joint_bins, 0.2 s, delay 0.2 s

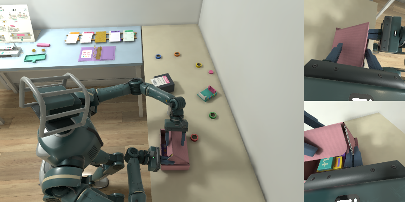R joints 94 32 -105 128 -163 94 104, 504 -95 92, 93 -5 -36, -5 -100 2, 2. L joints 89 18 -71 71 -72 82 -39, 527 -23 146, -8 -57 -82, -100 7 4, 66. Torso joints 248. Base. Camera 373 -520 1090, 5 64 -77, 100 -8 0

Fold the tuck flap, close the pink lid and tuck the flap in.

128 128 128 128 128 128 128 0 130 127 129 126 134 134 132 153 128 128 128 128
